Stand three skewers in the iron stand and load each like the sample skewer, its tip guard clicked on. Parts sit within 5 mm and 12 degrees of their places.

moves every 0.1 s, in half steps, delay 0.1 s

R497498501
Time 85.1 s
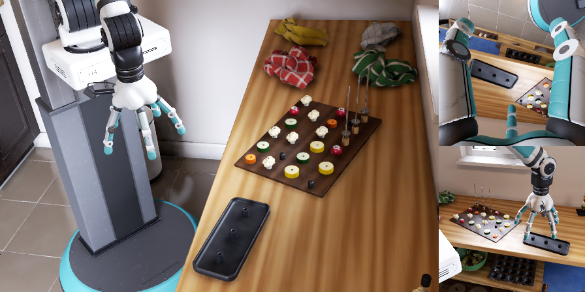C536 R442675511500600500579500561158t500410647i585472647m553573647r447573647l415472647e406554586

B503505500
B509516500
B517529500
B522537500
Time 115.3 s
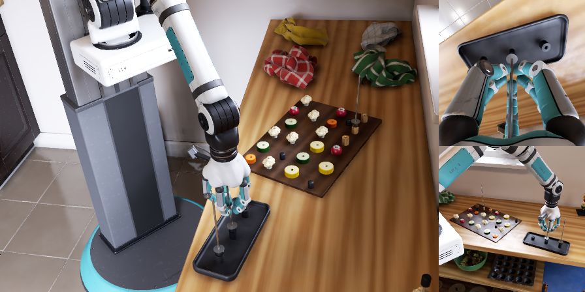C536 R490715488502600499600498494016t500483647i516495647m510513647r491513646l485495647e449585555

R500446500
R497424501
R497404501
R497394501500498500500
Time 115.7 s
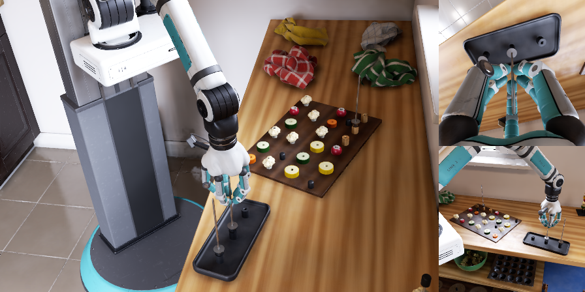C536 R490703488502600499600498494016t500483647i516495647m510513647r491513646l485495647e446577561

R503390503500496500500
R509396510500494500500
R527412530502492501500
R543432549501492503500
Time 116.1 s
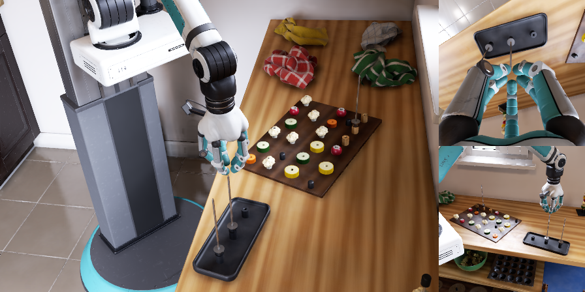C536 R491680490503600498600497497016t500483647i515495647m510513647r491513646l485495647e443569569

R560458566499492502500
R569480576500492500500
R572496580502490501500
R573504578502490501500
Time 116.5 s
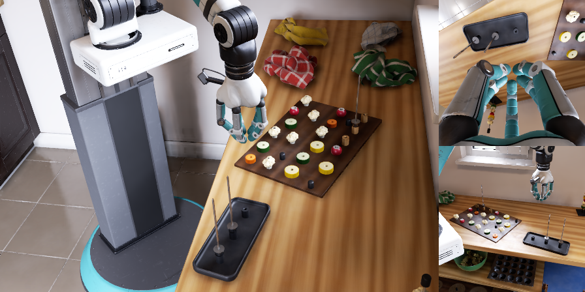C536 R505672504501600498600499504016t500483647i515495647m510513647r491513646l485495647e446565577

R573508578501492498500
R572510580501492498500
R570510579502492501500
R570510579502492501500
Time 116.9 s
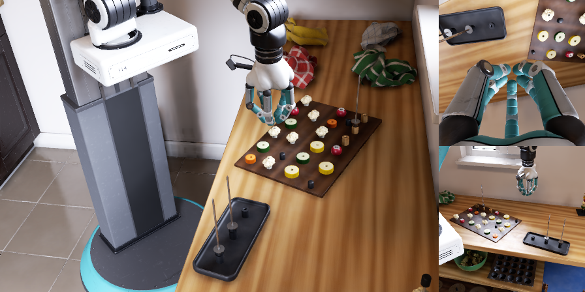C536 R521675522501600499599499510016t500483647i515495647m510513647r491513646l485495647e453566583

R573508578501492498500
R573508578501492498500
R571508577500490500500
R570508579500490500500
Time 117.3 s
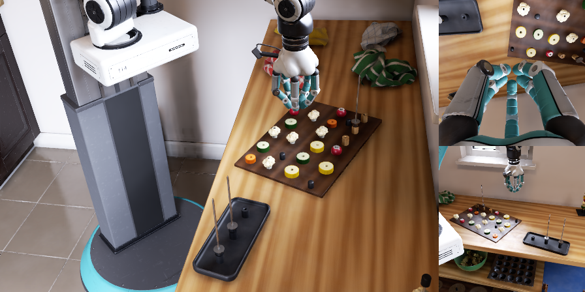C536 R537677539501600499599500516016t500483647i515495647m510513647r491513646l485495647e461568588

R570508579500492500500
R570510579503492499500
R573508578503492499500
R573508578500492500500
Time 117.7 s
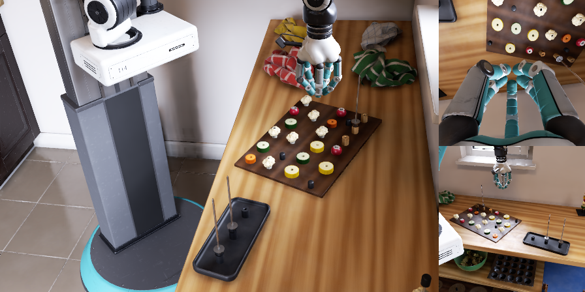C536 R555679558500600499597500524016t500483647i515495647m510513647r491513646l485495647e469573594

R570508579500492500500
R570508579501492498500
R571508577501494498500
R569510576501496498500
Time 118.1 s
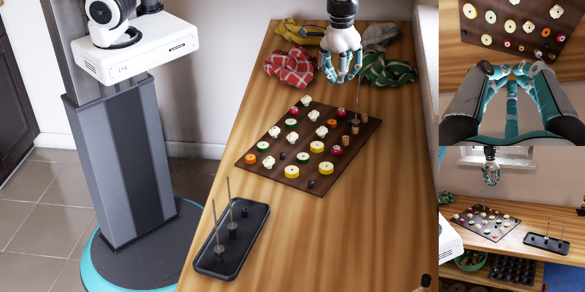C536 R569681573500600499596500528016t500483647i515495647m510513647r491513646l485495647e479581600

R563510570
R554510560
R534512539
R515514521
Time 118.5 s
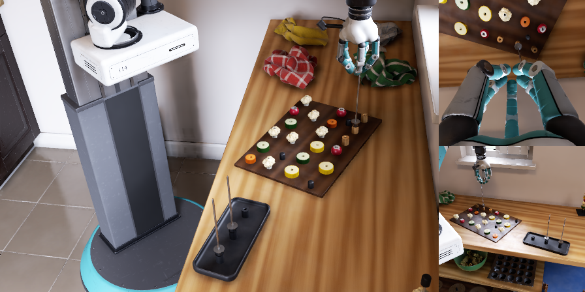C536 R583685588500600499596500530016t500483647i515495647m510513647r491513646l485495647e487590605

R503508508
hold
hold
hold
hold
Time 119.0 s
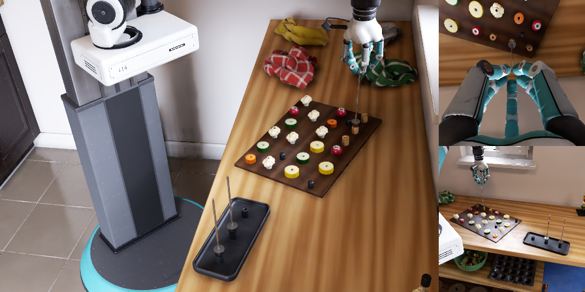C536 R584686589500600500596500530016t500483647i515495647m510513647r491513646l485495647e487591605

R496498499
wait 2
R496498500
hold
R496496500
R496498500
R496508500
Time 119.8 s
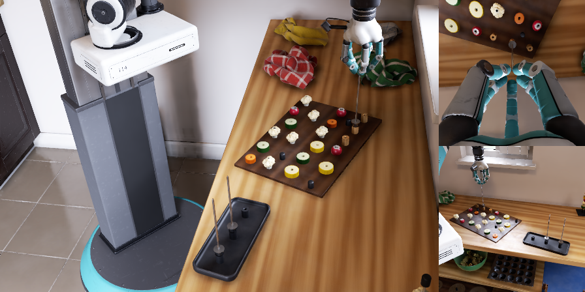C536 R584686589500600500596500530016t500483647i515495647m510513647r491513646l485495647e487591605

R497522501
R497542501
R496560500501498503500
R496570500
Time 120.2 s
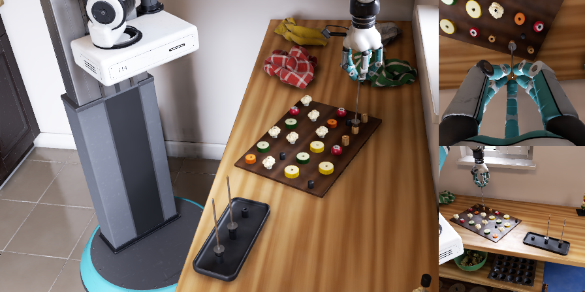C536 R583695589499600500595501530016t500483647i515495647m510513647r491513646l485495647e490595605

R497572501
R497568503
R497562501
R496546500
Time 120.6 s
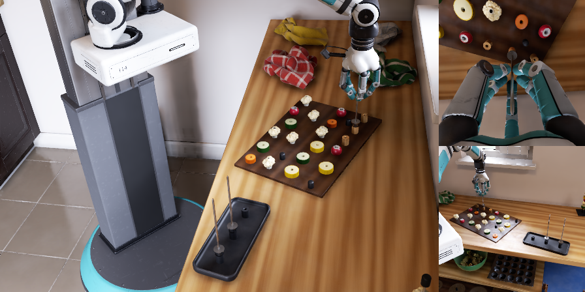C536 R584711589499600500595501530016t500483647i515495647m510513647r491513646l485495647e493603604

R496528500
R497510501
hold
hold
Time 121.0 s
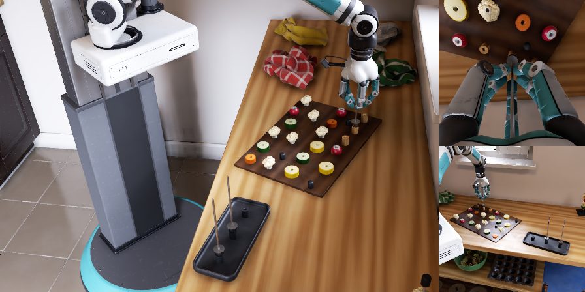C536 R583715589499600500595501530016t500483647i515495647m510513647r491513646l485495647e494605604

Rt500502500i498501500m499498500r501499500l501501500
Rt500505500i495502500m497496500r503496500l505502500
Rt500505500m497496500
Rt500505500i495502500m497496500r503496500l505502500
Rt500505500i494502500m496495500r503495500l505502500
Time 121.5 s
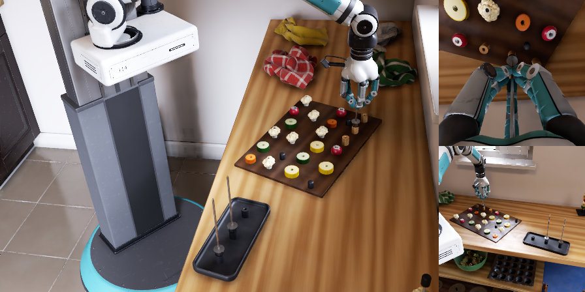C536 R583715589499600500595501530009t500488647i512496647m507510647r493510647l488496647e494605604

Rt500506500i494502500m496495500r503495500l506502500
Rt500507499i492503501m495493501r505493501l508502501
Rt500505498i491503499m495493499r505493499l509503499
Rt500508496i488504496m493490496r506491494l511503495
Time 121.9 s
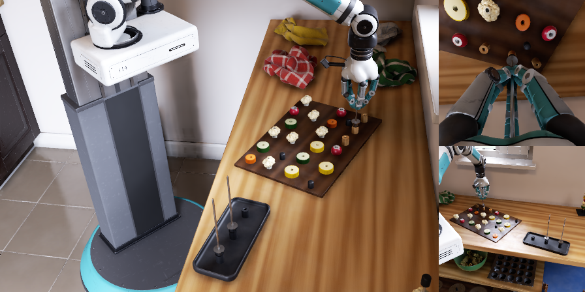C536 R583715589499600500595501530002t500491648i509498651m505508651r495507650l491498651e494605604

Ri488504495m494489495r505490494l511503495
Rt500510495i484505492m490486492r509488492l515504492
Rt500514492i478507487m487481487r512484488l521506487
Rr513483488l521507487
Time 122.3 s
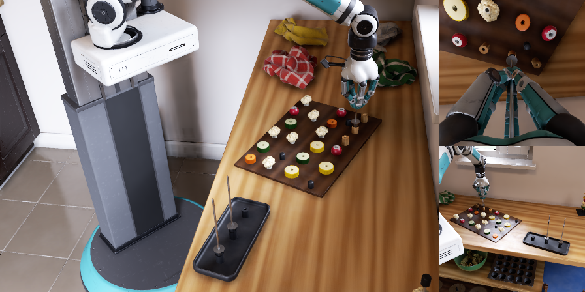C536 R583715589499600500595501530000t500492648i507498651m504506651r495507649l492498650e494605604

R496496499
R496486499r512484488
R496470499
R493444497
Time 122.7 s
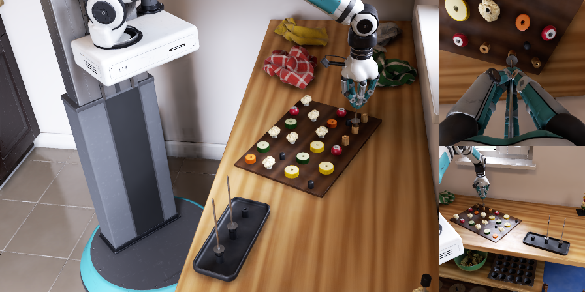C536 R583712589499600500595501530000t500492648i507498651m504506650r496506649l492498650e493603604

R487426490
R468426472
R445444453
R429468435
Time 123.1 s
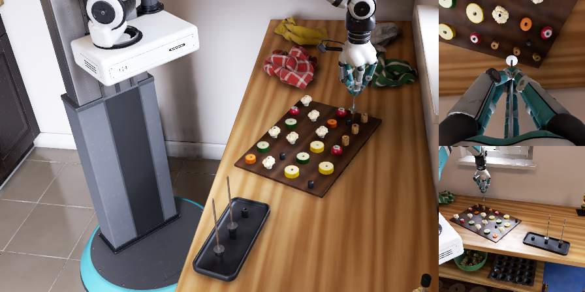C536 R577698583500600500595500530000t500492648i507498651m504506650r496506649l492498650e487591602

R419486427500500500500
R416498424
R416502424m487483487r512485488l521505487
R416504424
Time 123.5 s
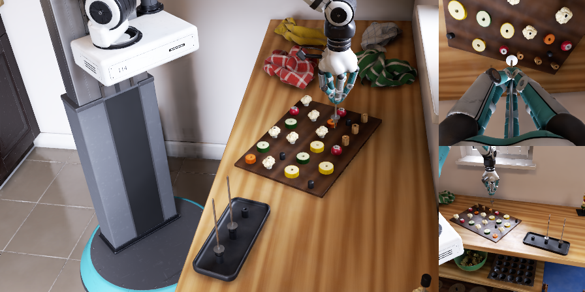C536 R558698565500600500595500530000t500492648i507498651m504506650r495506649l492498650e478581595

R416504424
R416504424
R416504424
R417504422
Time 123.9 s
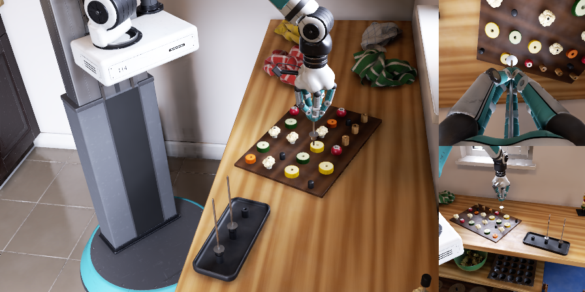C536 R543699550500600500595500531000t500492648i507498651m504506650r495506649l492498650e469576588

R416504424
R416504424498500499500
R414504423
R414504423
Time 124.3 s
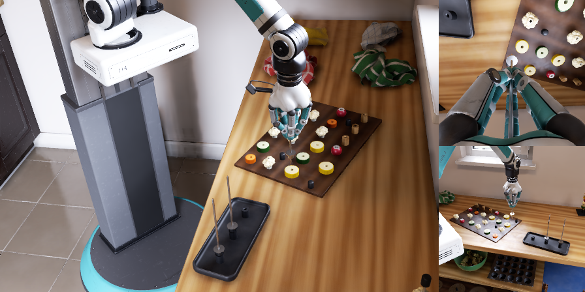C536 R525700533500600500595500531000t500492648i507498651m504506650r495506649l492498650e461573580

R416504424i478506487m486483487l521507487
R416504424
R418504425
R425506430
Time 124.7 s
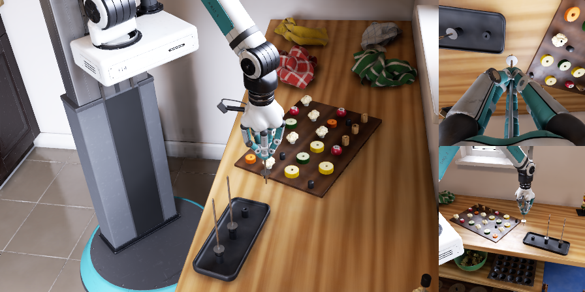C536 R508702516500600500595500531000t500492648i507498651m504506650r495506649l492498650e454573573

R434506440
R455510461t499513492r513486489
R476514480
R490510494
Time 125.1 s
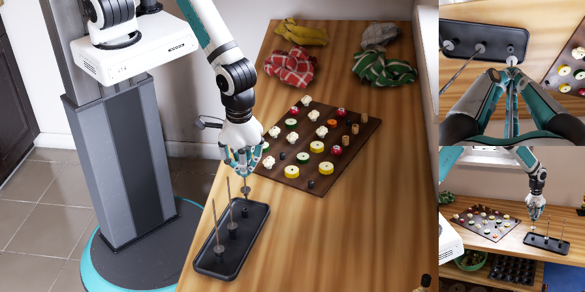C536 R498704506500600500595500531000t500492648i507498650m504506650r495506649l492498650e451574567

hold
R497498501
hold
R497500501
R499506502502500501500
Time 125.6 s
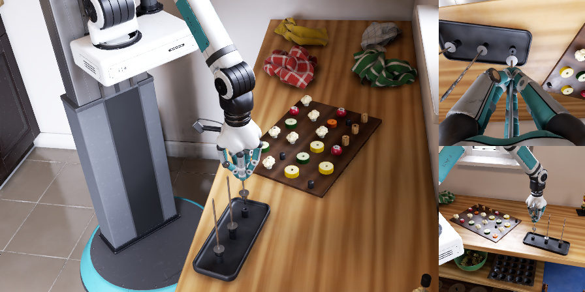C536 R497705506500600500595500531000t500492648i507498650m504506650r495506649l492498650e451575567

R499514502
R499520502502500501500
R497522501
R497526501
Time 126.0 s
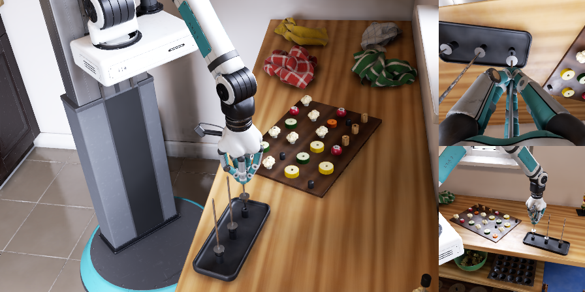C536 R498710506499600501595500531000t500492648i507498650m504506650r495506649l492498650e452577565

R497526501
R497524501t499513493m485483487r513487489l522505487
R497518501t499510495i483505491m488487491r510490492l517504491
R498508499t500503498i494502497m496495497r504496497l506502497
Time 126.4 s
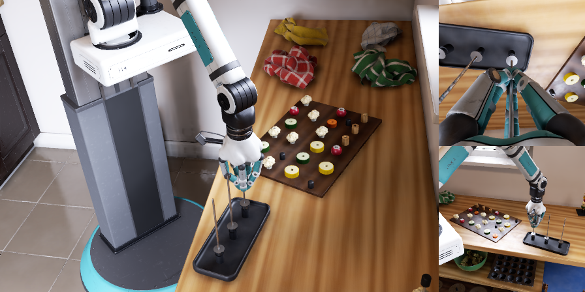C536 R498715506499600501595500531000t500492648i507498651m504507651r495507650l492498650e454580563

Rt500500499i500500499m500500499r500500499l499500499
R497500501t500499500i501499499m501501498r499501499l498500498
Ri501499497m501501497
Rt500499500i502499498m501501498r499501499l499500499
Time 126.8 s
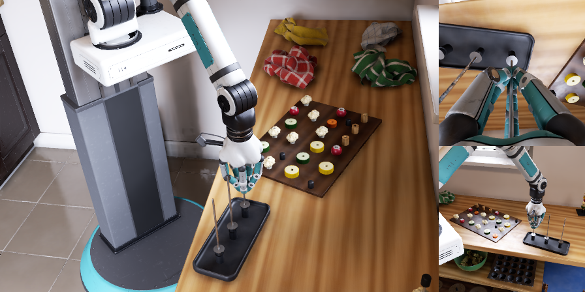C536 R498715506499600501595500531003t500490648i509498650m505508649r494508649l490498649e454580563

Rt500497500i504499498m502503499r498503499l497499499
Rt500493499i508498498m505505499r496505499l494498499
Rt500493499i508498499m506506499r495505499l493497499
Ri505498499m504504499l495498499
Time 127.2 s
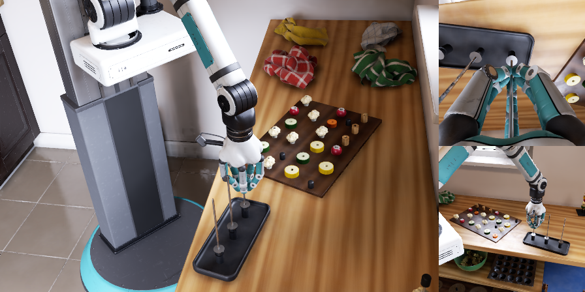C536 R498715506499600501595500531013t500485647i514496647m508511647r491512647l486496648e454580563

Rt500498499i502499500r498502499l498499499
Rt500500499r500500499
Rm500499500
Rt500501500i499500500m499499500r501500500l501500500
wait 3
R497488501t500498500i502499500m501502500r499501500l499499500
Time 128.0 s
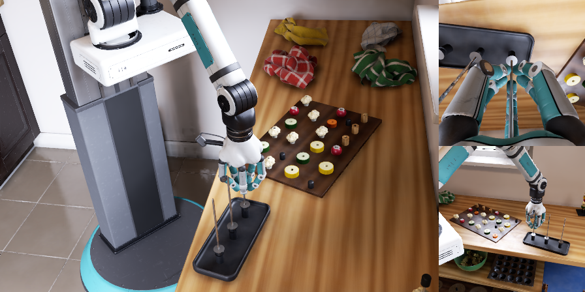C536 R498715506499600501595500531016t500484646i515495647m509513647r490513647l485495647e454580563

R497472501t500495500i505498500m503505500r497504500l495498500
R498446499t500491500i508497500m505507500r495507500l492497500
R498422499t500489500i510497500m507509500r494509500l489496500
R497404501500504500500t500489500i511496500m507509500r493510500l489496500
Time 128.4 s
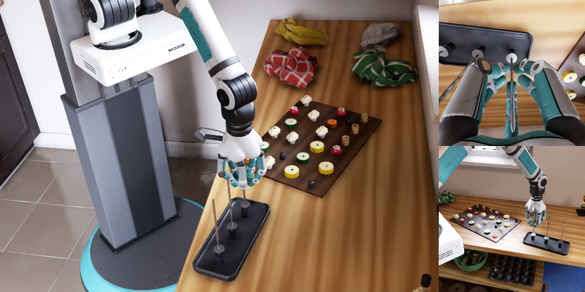C536 R498707506499600501595500531028t500478646i520493647m512517647r487517646l480494647e451575567

R497396503500508500500r495507500
R498394506500510500500
R500404511502512501500
R505430530502510501500i501500500
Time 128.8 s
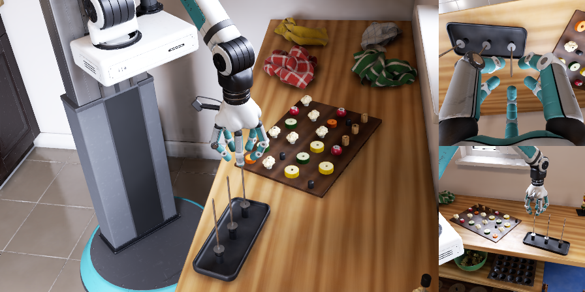C536 R498685507500600501597500525046t500469646i529490647m518525647r482525646l471490647e445566575

R510460551500510500500
R515494572500512500500
R519522587500512500500
R519544593500514500500
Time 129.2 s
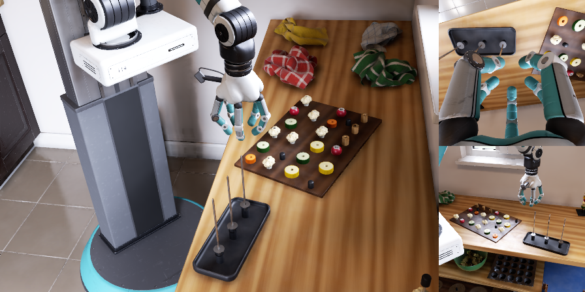C536 R501680519499600501599500516047t500469646i530490647m518525647r481526646l470490647e444561584

R520552592501514498500
R519556589501514498500
R518556591500514500500
R518556591500514500500
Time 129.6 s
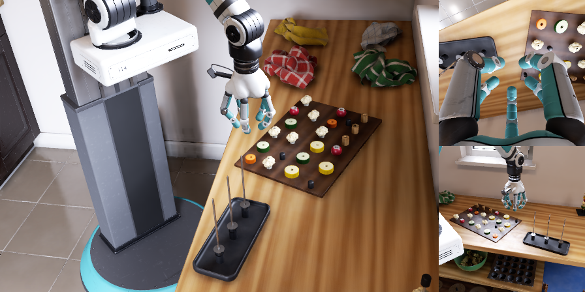C536 R505691539500600500600500506047t500469646i530490647m518525647r481526646l470490647e448561589

R519556589501514498500
R517556588501514498500
R517556588501514498500
R517562584501512498500
